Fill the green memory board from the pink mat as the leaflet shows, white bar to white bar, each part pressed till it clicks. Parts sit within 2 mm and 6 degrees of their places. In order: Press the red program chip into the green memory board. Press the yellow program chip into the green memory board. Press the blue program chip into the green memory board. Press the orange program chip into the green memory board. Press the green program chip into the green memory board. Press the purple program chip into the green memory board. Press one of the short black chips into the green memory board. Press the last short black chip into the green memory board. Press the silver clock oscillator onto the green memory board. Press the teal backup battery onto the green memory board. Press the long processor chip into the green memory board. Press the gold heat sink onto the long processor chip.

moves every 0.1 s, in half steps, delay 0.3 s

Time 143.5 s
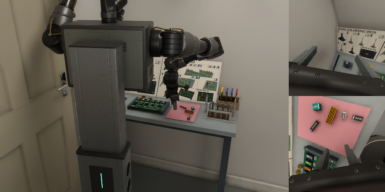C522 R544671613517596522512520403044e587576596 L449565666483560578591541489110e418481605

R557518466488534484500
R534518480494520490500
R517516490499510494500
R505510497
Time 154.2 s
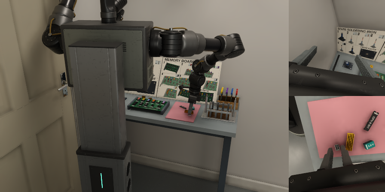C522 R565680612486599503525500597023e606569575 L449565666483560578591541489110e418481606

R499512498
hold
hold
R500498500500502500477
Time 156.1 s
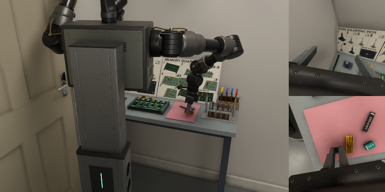C522 R562679614488599507538498592012e605570577 L449565666483560578591541489110e418481606

R404486546533578513500
R400490551517580520500
R402494551492580526500
R406498549472578528500
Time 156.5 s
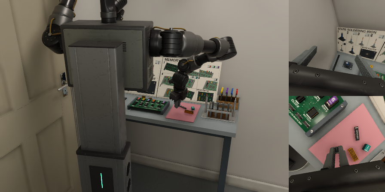C522 R545673622501593536577476560012e598576585 L449565666483560578591541489110e418481606

R416502543464572526500
R425506535467564519500
R439512527478554513500
R451516523488542507500
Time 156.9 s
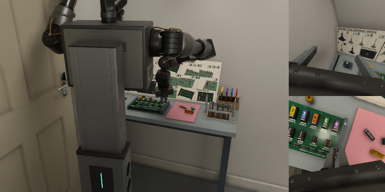C522 R525672632506594533599491509012e577580603 L448565667483560578591541489110e418481606

R470518516495528503500
R483516510501514502500
hold
hold
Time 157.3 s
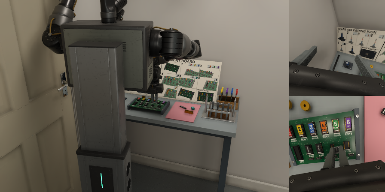C522 R512674639504599513596500471012e561582611 L449565666483560578591541489110e418481606

R502500499500500500500
hold
hold
R498504501
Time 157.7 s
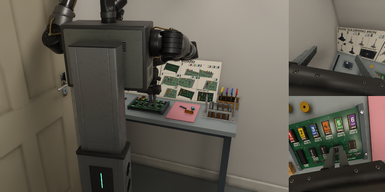C522 R509676640504599513594501465012e558584612 L448565666483560578591541489110e418481606

R500508500
R500510500
R500508500
R500508500
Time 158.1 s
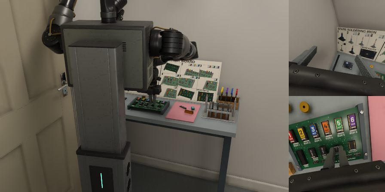C522 R509677640505599513594500465012e558584612 L448565666483560578591541489110e418481606

R500508500
R500512500
R500516500
R500520500
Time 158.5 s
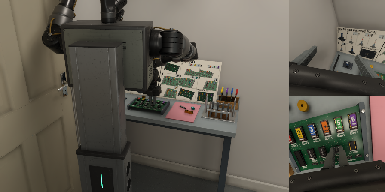C522 R509679640505599513594500465012e558586611 L449565666483560578591541489110e418481606

R500526500
hold
hold
hold
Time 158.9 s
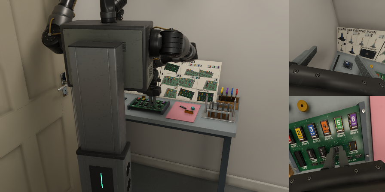C522 R509679640505599514594500465012e558586611 L448564666483560578591541489110e418481606

R500514500
R500506500
R500500500
R500498500498500501510
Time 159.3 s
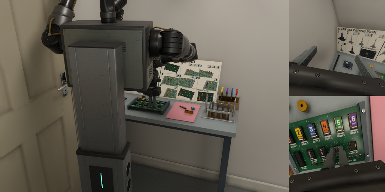C522 R509679640505599514594500465012e558586611 L448564666483560578591541489110e418481606

R500498500500500500509
hold
R499500498
hold
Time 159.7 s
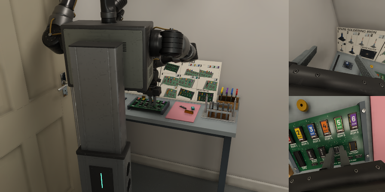C522 R509679640504599513594500465022e558586611 L448565667483560578591541489110e418481606

hold
hold
hold
R502488499
R506476499
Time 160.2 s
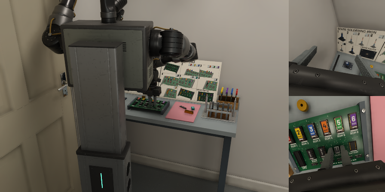C522 R509679640505599513594500465021e558586611 L448565666483560578591541489110e418481606

R528468500506496499500
R555466498515492498510
R589470493527486495500
R613476491537482492500
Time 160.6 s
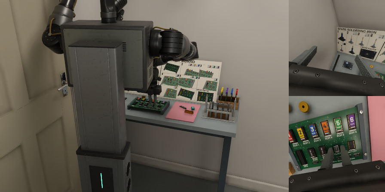C522 R510676640505599514594500465021e559584611 L448565666483560578591541489110e418481606

R629486490540480490500
R632494491536480490500e636494389
R635500492524480493500e630488374
R632504491510480497500e607482375
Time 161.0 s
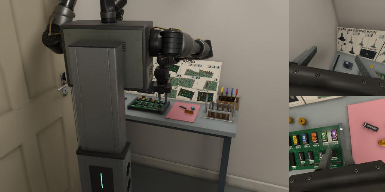C522 R529670638506594534597502476031e577581603 L448565666483560578591541489110e418481606

R621510493502482499500e580482392
R608516494500482500500e555484413
R586520495503486501500
R565522496504490500500
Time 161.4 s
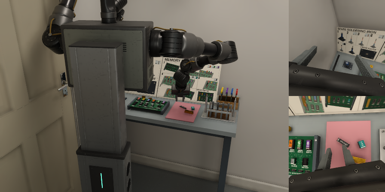C522 R553670637505588548599501488031e601579580 L449565666483560578591541489110e418481605

R538522498503494498500
R518518499
R504512500502498499500
hold
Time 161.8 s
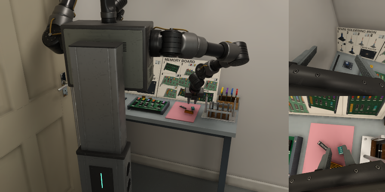C522 R573675636500587549600501498031e610577565 L449565666483560578591541489110e418481606

R500500500
hold
R500500500
R500510500
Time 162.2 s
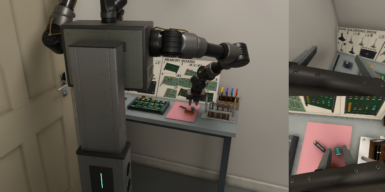C522 R575677635500587550600500500031e610578563 L448565666483560578591541489110e418481606

R497522499
R497526499
R499524498
R500516500
R499510498
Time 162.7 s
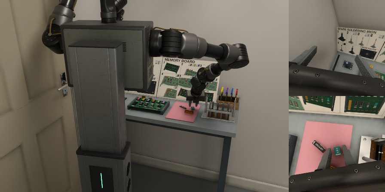C522 R574680635500587550600500500031e610579564 L449565666483560578591541489110e418481606

R500504500
R500502500
hold
R500500500500500500469
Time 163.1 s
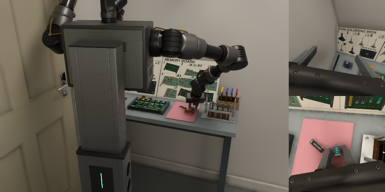C522 R574683635500587550600500500031e609582564 L449565666483560578591541489110e418481606

hold
hold
hold
hold
hold
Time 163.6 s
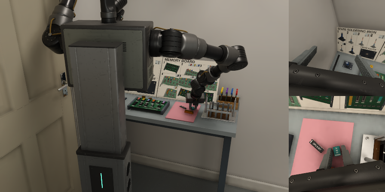C522 R574683635500587550600500500019e609582564 L449565666483560578591541489110e418481606

R497486499
R493472500500502500500
R470460501498506501500
R442458500497512499500
R406460503496518500500e468490571
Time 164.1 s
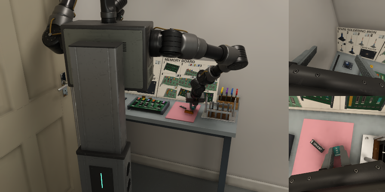C522 R574681635500586550600500500018e609581564 L449565666483560578591541489110e418481606

R381466503495522499500e439502604
R368474504495524499500e410512626
R362484503499526498500e383520635
R372494504502524499500e367526624
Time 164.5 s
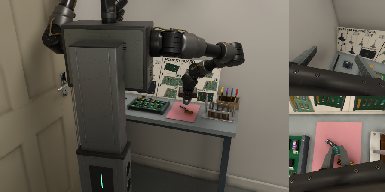C522 R561673635504587548599501490018e607579570 L449565666483560578591541489110e418481606

R383502502503522498500e358520613
R405512501503518498500e364504593
R427518502503514498500e383492572
R456520501502510499500e426498540
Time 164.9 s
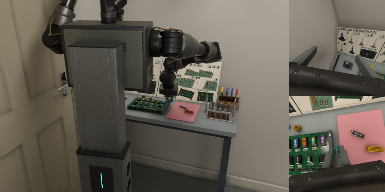C522 R534670636513588547596500474018e586582596 L448565667483560578591541489110e418481605

R478518499e463506515
R493512497
R499506498
hold
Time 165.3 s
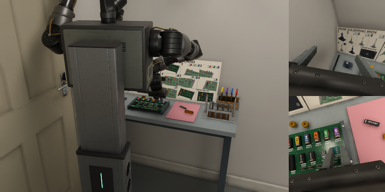C522 R521674637518586547594500465018e563583610 L448565667483560578591541489110e418481605

hold
hold
hold
R502504499
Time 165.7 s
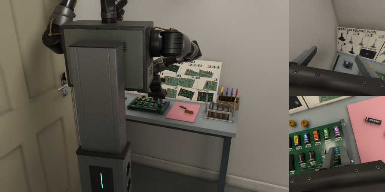C522 R520675637518587547594500465018e561584611 L449565666483560578591541489110e418481606

R502508499
R500510500
R498510501
R500510500
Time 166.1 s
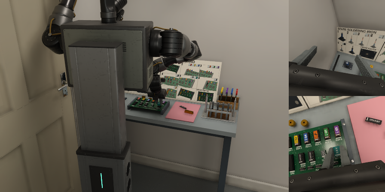C522 R520675637518587547594500465018e561584610 L448565666483560578591541489110e418481606

R500510500
R500510500
R500516500
R500520500
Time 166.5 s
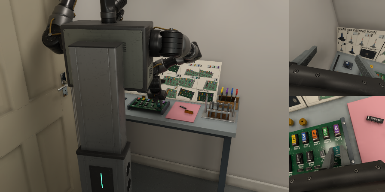C522 R520677637518586547594500465018e562585610 L448565666483560578591541489110e418481606

R500522500
R500524500
hold
hold
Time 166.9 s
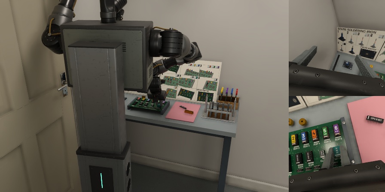C522 R520678637518586548594500465018e562586610 L448564666483560578591541489110e418481606

R500514500
R500504500
R500500500
R500498500498500501510
R500498500498500501509
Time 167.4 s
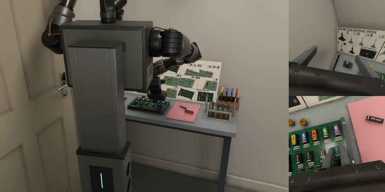C522 R520678637518586548594500465018e562586610 L448565666483560578591541489110e418481606

hold
hold
hold
hold
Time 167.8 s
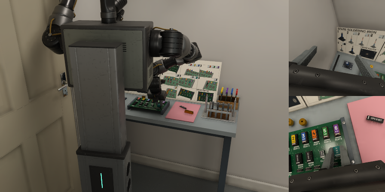C522 R520678637518586547594500465018e562586610 L448565666483560578591541489110e418481605

R499500498
hold
hold
R500490500
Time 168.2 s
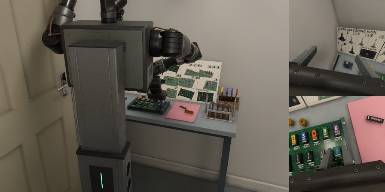C522 R520677637518587547594500465027e562586610 L448565666483560578591541489110e418481605

R505478501500502500500
R518468503500506504500
R537466504501512509537
R566472509503518524500
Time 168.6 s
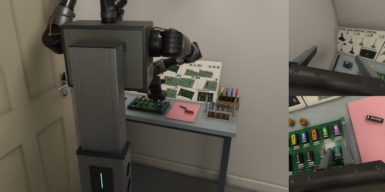C522 R520677636518587547594500465027e562585610 L448565666483560578591541489110e418481605

R589482512505524536500
R606492514503532528500e625478414
R609500514497536511500
R596512517490540487500
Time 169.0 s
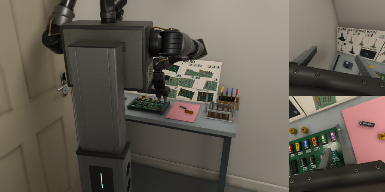C522 R527670638514588546590507458036e573580606 L448565667483560578591541489110e418481605

R585520517487542470500
R567524514490536468500
R553526508494526478500
R536526502498514489500
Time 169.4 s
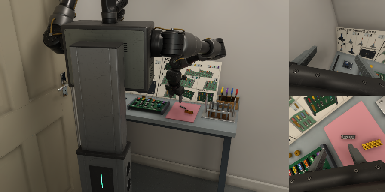C522 R547670640514589543578517440064e589577595 L450564666482560578590541489110e418481605

R518520499501506497500
R506512499
hold
R497500502
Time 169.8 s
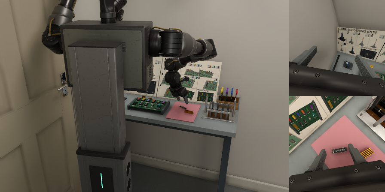C522 R560676643538587532563500423064e581580600 L448565667483560578591541489110e418481605

hold
hold
hold
R499510498500502500500
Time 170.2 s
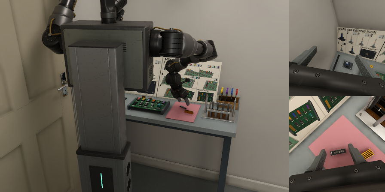C522 R561677642539587532563500422064e581581600 L448565666483560578591541489110e418481605

R499522498
R497528499499502498500
R500524500
R498516501
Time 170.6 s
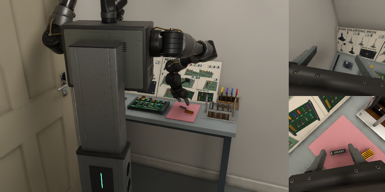C522 R561678642539587531562501422064e580582600 L449565666483560578591541489110e418481605

R500510500
R499506498
hold
hold
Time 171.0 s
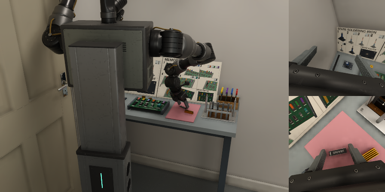C522 R561683643540587531562500421064e578585600 L448565666483560578591541489110e418481605

R500500500500500500460
R500500500500500500460
R500500500500500500460
R500498500501500502460
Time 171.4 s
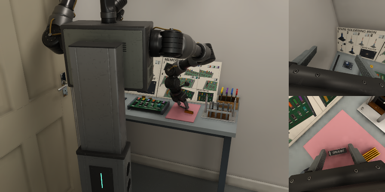C522 R561684642540587531562500421064e578586600 L448565666483560578591541489110e418481605

R500498500501500502490
R500500500500500500490
R499500498500500500490
hold
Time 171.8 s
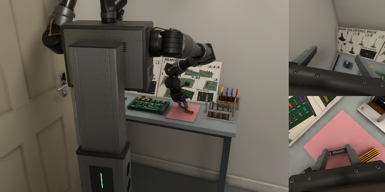C522 R561683642539587531562500421050e579586600 L448565666483560578591541489110e418481605

R500500500
hold
hold
hold
hold
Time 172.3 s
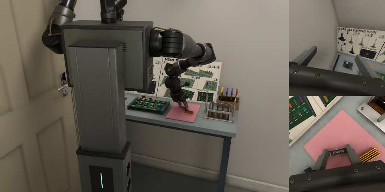C522 R561684642539587531562500421050e579586600 L448565666483560578591541489110e418481605

R497488499
R491476501497494499500
R467464503492476502500
R438460505486456504500e496462516
R405462508488432503500e492462519
R381470511494414501500e490472515
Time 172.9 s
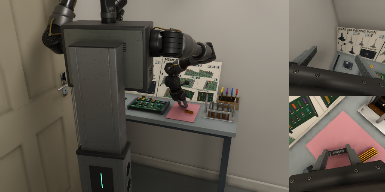C522 R560681642538587531564499423050e579584600 L449565666483560578591541489110e418481605

R369478511502404499500e490484511
R362482510506400499500e490488511
R360486511503398498500e481488516
R363490512497398499500e473484521
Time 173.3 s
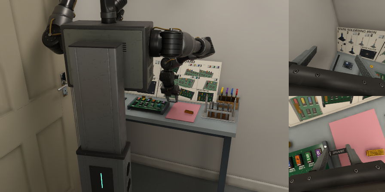C522 R539673644519590540593496465050e578578603 L448565666483560578591541489110e418481605

R363496512490398503500e462486525
R367498512487400505500e450486530
R378502510492408510500e445496528
R389506508497416514500
